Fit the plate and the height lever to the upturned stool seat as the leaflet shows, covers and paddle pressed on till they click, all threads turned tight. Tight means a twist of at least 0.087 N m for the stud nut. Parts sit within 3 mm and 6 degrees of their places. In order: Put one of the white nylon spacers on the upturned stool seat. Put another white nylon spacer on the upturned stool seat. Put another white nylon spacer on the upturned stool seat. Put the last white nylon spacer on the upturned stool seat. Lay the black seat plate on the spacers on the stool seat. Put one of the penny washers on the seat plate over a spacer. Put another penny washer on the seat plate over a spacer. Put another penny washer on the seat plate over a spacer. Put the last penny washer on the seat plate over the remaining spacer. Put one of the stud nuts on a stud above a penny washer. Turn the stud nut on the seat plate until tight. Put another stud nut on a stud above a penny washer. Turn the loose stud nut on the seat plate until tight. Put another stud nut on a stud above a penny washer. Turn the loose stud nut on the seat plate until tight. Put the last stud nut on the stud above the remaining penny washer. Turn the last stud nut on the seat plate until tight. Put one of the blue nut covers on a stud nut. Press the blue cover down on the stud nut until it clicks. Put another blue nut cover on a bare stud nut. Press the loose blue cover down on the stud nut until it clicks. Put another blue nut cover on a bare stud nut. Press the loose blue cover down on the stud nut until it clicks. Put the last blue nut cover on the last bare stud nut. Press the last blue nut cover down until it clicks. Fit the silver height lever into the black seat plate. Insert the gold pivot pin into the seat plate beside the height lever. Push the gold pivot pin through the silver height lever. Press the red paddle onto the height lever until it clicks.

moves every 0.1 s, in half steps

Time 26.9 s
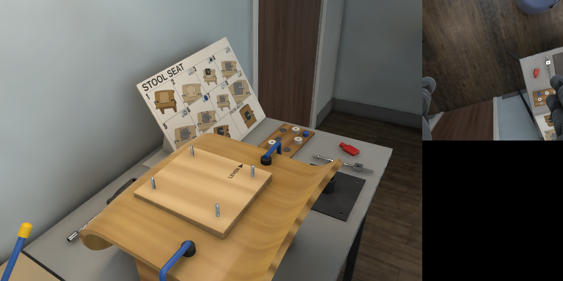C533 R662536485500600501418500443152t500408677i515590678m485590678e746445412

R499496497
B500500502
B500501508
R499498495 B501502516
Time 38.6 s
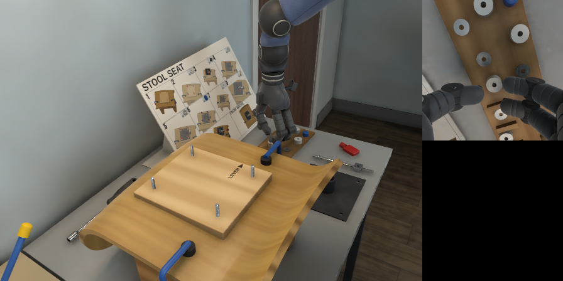C533 R536649479500600500547500412021t500478659i515521660m485521660e619493447

R503532495
R502522497
hold
R501500498
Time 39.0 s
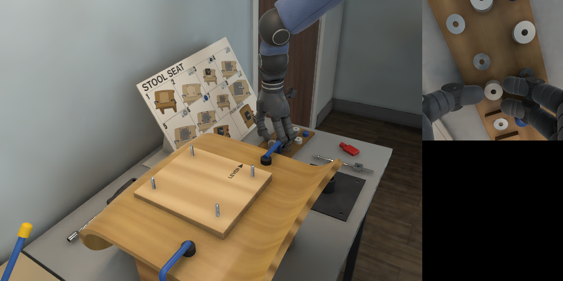C533 R536654479500600500548500412021t500478659i515521660m485521660e617496448

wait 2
Rt500505500i500495500m500495500
hold
Rt500505500i500495500m500495500
Rt500499500i500499500m500495500
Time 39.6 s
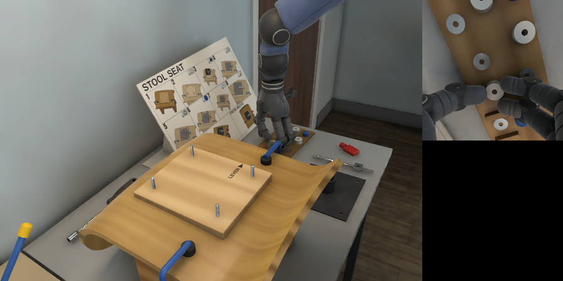C533 R536654479500600500548500412013t500482659i515518661m485517660e617496448

Rm500495500
Rm500495500
Rm500495499
Rm500495500
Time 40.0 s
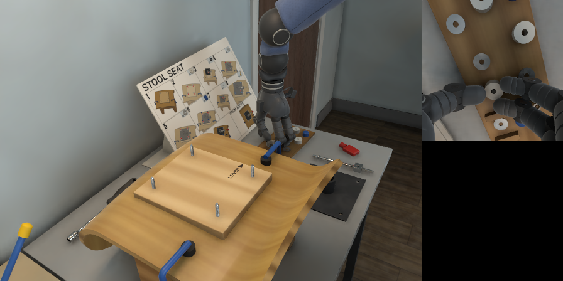C533 R536654479500600500548500412012t500480659i515518661m485511660e617496448

Rt500502499i500498499m500499499
Rt500504498i500497498m500500499
R501490498t500503499
R500476496e502502501
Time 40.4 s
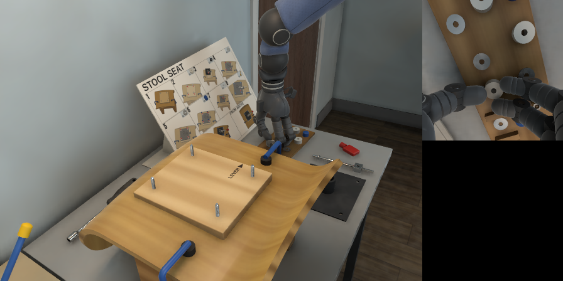C533 R536654479500600500548500412010t500481658i515518661m485510659e617496448

R498456487t500503499i500496499m500499500e509492496
R495442476m500498499e511482493
R493428464t500504498i500496498e511474488
R487414454i500495498m500497499e513468485
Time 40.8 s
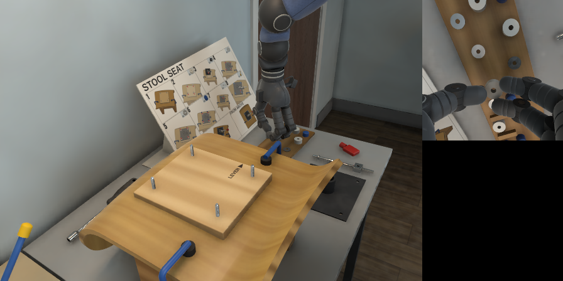C533 R535644476500600500548500412010t500481659i515517661m485510659e621490446

R486408444
R485404441t500505498
R485406438i500494497m500497498
R481410433t500506497
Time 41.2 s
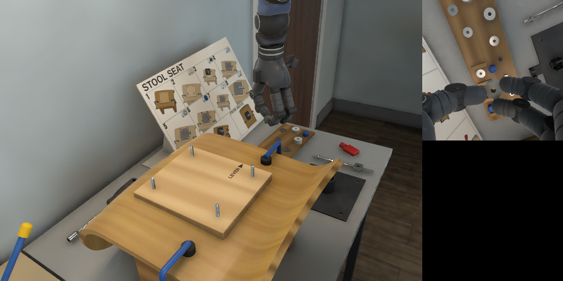C533 R532622462500600501548501412010t500481659i515517661m485510660e626480440

R478416425
R478422418
R476430413
R474438404
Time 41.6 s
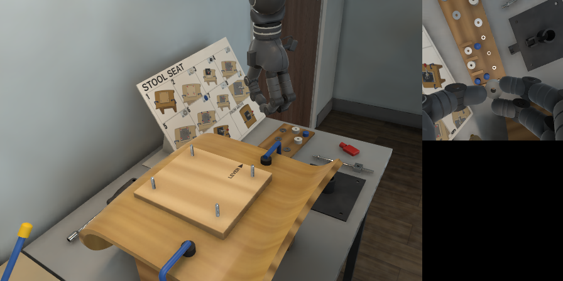C533 R527607448500600501548501412009t500481659i515517661m485509659e628473436

R473450402
R473458399
R470466395
R471472394
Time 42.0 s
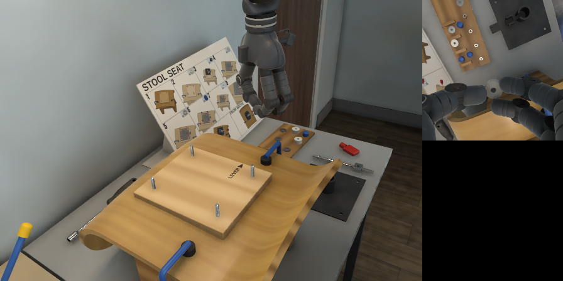C533 R521596424500600501548501412009t500481659i515517661m485509659e623471434

R470476391
R471480389
R471482389
R472482392
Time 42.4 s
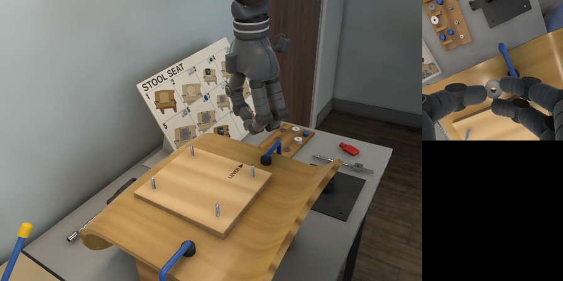C533 R514592401500600501548501412009t500481659i515517661m485509659e613471434

R473482399
R477484408
R484494428m500498500
R489508450
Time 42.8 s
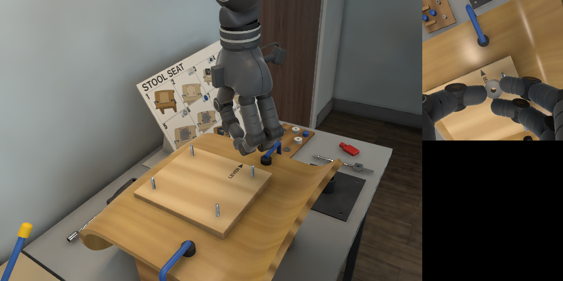C533 R509589383500600501548501412009t500481659i515517661m485509659e600471433

R494512474
R499506490
hold
R502496497
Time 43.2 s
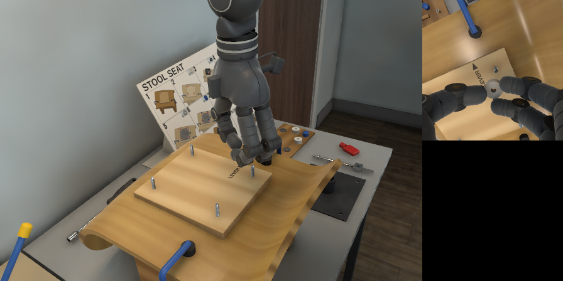C533 R508591378500600500548500412009t500481659i515517661m485509659e597472433

R502496497500498500500
hold
hold
R512508503
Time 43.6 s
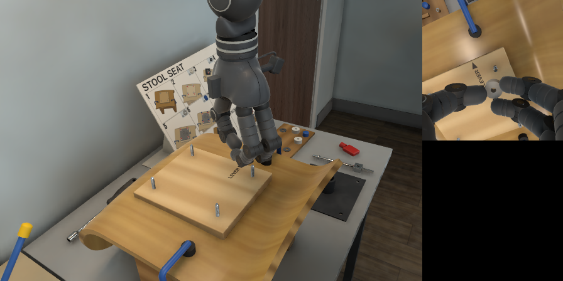C533 R507591378501600500548500412009t500481659i515517661m485509659e596472433

R524516507
R524516507
R519512506
R511508502t500504497i500495497m500499500
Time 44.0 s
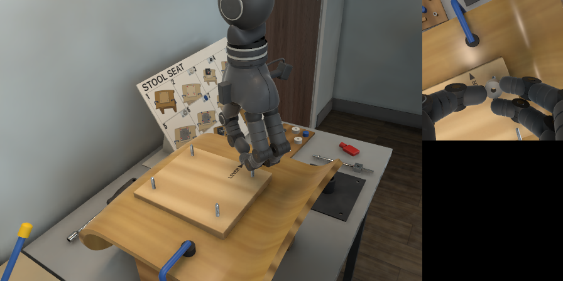C533 R512595380500600500548500412009t500481659i515517661m485509659e599474435

R505504499
R501504498m500500501
R503504499m500500499
R503508499
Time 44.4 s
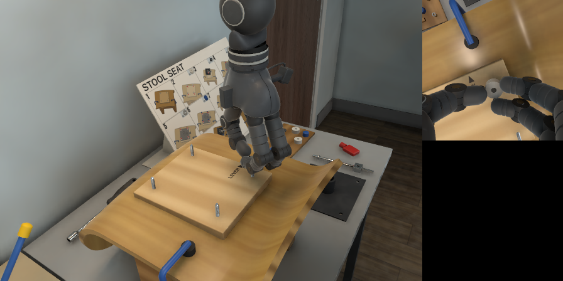C533 R512597380501600500548500412009t500481659i515518661m485509660e599475436

R504510498
R504516498
R503518499t500504498i500494497m500499500
R503516499
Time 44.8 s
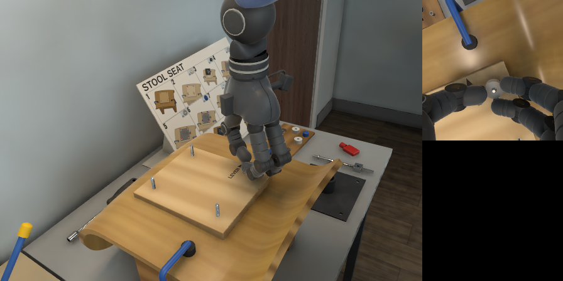C533 R512600380501600500548500412009t500482658i515518661m485509659e597477437

R503512499i500493497
Rt500505498
hold
Ri500493496m500498499
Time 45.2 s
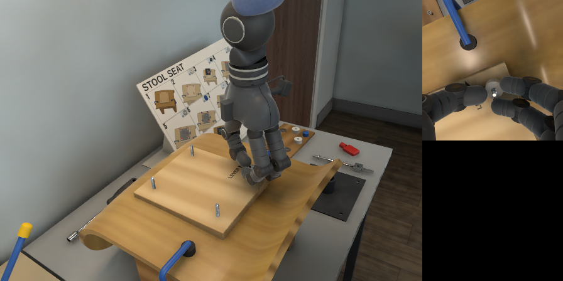C533 R512602380501600500548500412009t500482659i515518661m485509660e597478437

hold
hold
Rt500503499i500496499m500499500
R503494499t500500499i500500501m500501500
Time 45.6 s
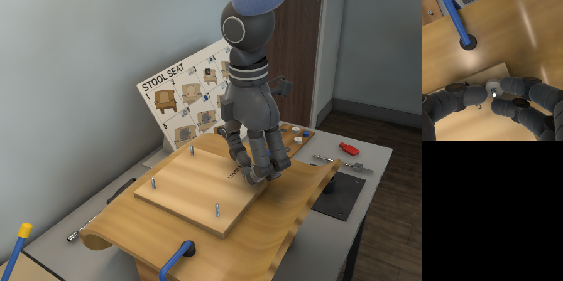C533 R512602380501600500548500412009t500482659i515518661m485509660e597478437

R503480502t500498500i500502500m500502500
R508466507t500497500i500503500m500503500
R516458525t500495500i500504499m500504499
R524462546m500510500
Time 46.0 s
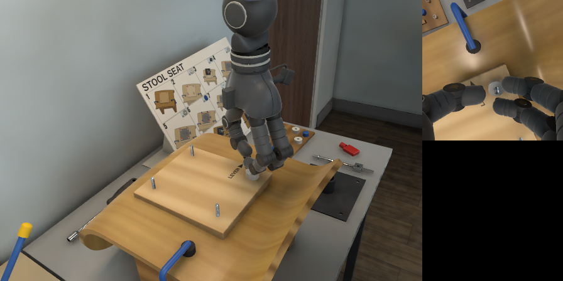C533 R513598382501600500548500412014t500480659i515520661m485511660e602475436

R532470569t500498500i500501499
R538474582
R541476588e580480489
R542478591t500501500i500499500e577480487
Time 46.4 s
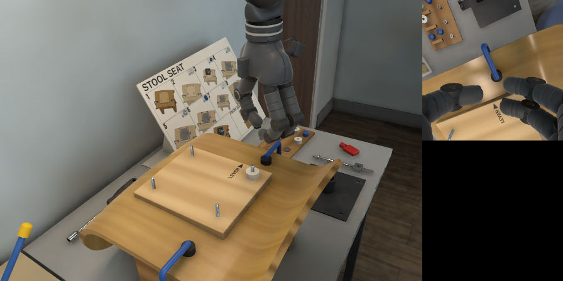C533 R520592400500600499548499412022t500477659i515522660m485521660e619472435

R543482594e570486487
R545490595e562490489
R543502594
R541514593
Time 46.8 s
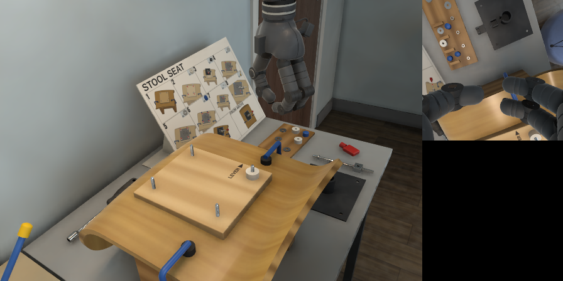C533 R530590420500600499548499412021t500478659i515521660m485521660e634469432

R541526588
R540536587
R537544584
R536552578502500501500
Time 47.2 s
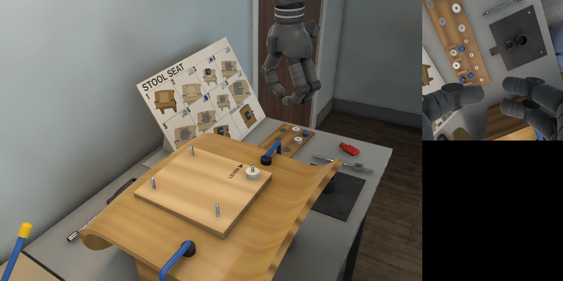C533 R537597438501600499548499412021t500478659i515521660m485521660e641471432

R533558574
R533564572
R532568569
R530570568
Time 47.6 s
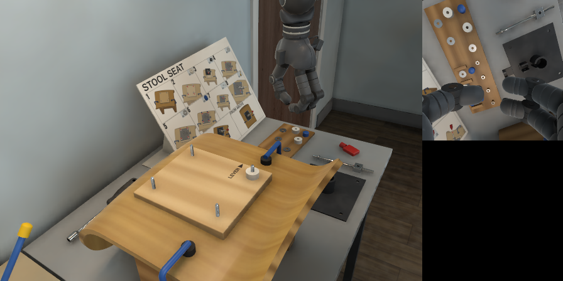C533 R545612456500600499548499413021t500478659i515521660m485521660e643477436

R529572565
R529572563
R529570563
R527566562
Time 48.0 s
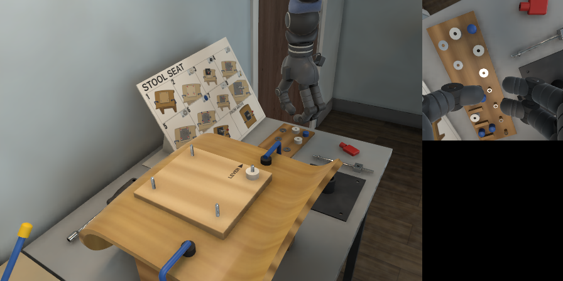C533 R552628471500600499548499413021t500478659i515521660m485521660e641483440

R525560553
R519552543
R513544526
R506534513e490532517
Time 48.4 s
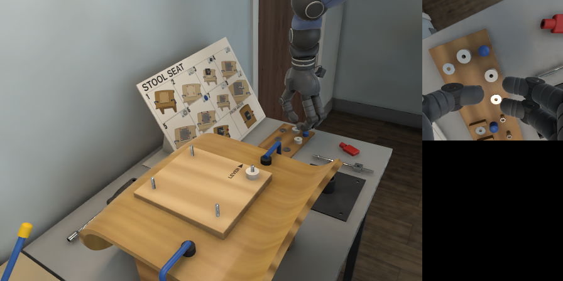C533 R556641481500600499548499413021t500478659i515521660m485521660e639489443

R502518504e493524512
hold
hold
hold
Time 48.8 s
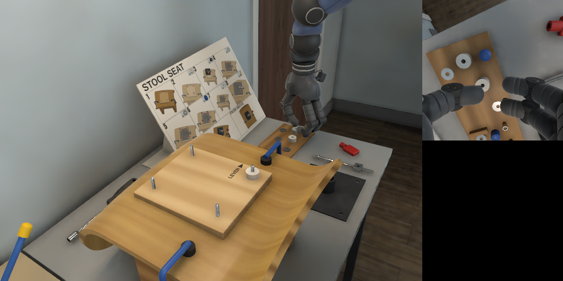C533 R557643481500600500548500413021t500478659i515521660m485521660e639491444

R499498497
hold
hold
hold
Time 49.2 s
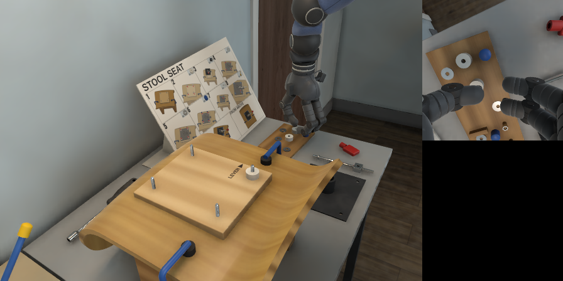C533 R556643481500600500548500413021t500478659i515521660m485521660e639491444

R486496508
R473496519
R467498525
R470498524
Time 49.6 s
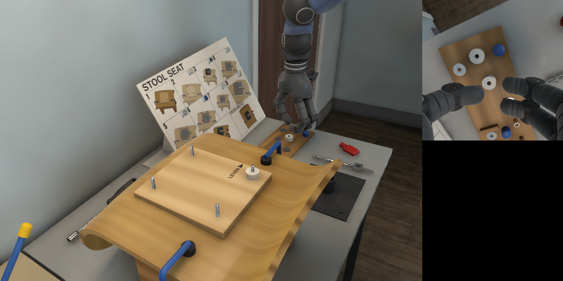C533 R551643486500600500548500412021t500478659i515521660m485521660e635492446

R479496516
hold
hold
hold
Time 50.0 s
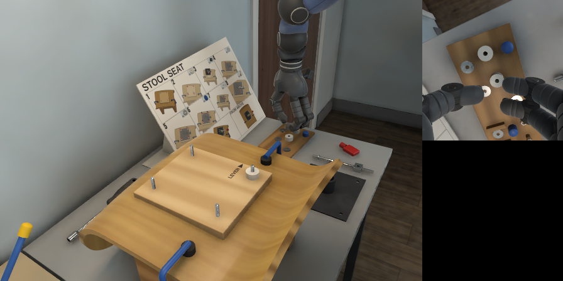C533 R549643487500600500548500413021t500478659i515521660m485521660e632493446

hold
hold
R501514494
R502532489
R501540491
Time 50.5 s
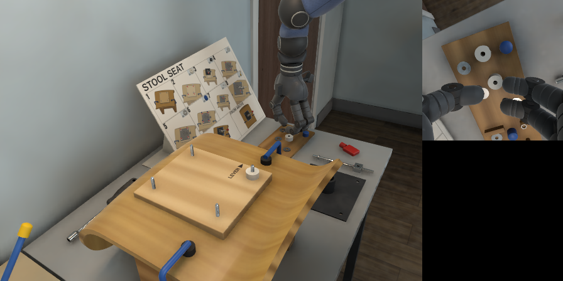C533 R550646486500600500548500412021t500478659i515521660m485521660e631495447

R501538494
R503528495
R500518496
R501508498
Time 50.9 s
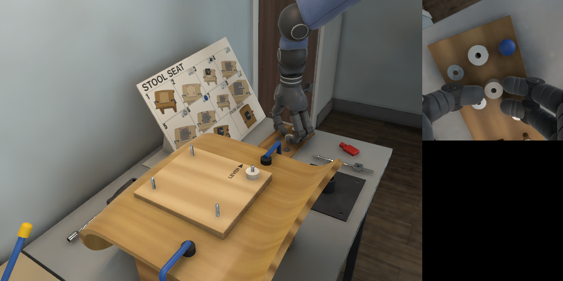C533 R550654485500600500548500413021t500478659i515521660m485521660e629498449

hold
hold
hold
Rt500505500i500495500m500495500
hold
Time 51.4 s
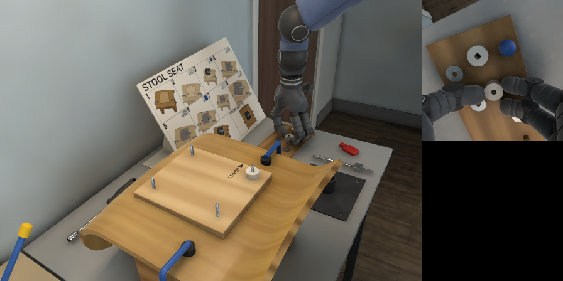C533 R550654486500600500548500413016t500480659i515519661m485519660e629498449

Ri500495500m500495500
Rt500498500i500500499m500495500
Ri500500499m500495500
Rm500495500
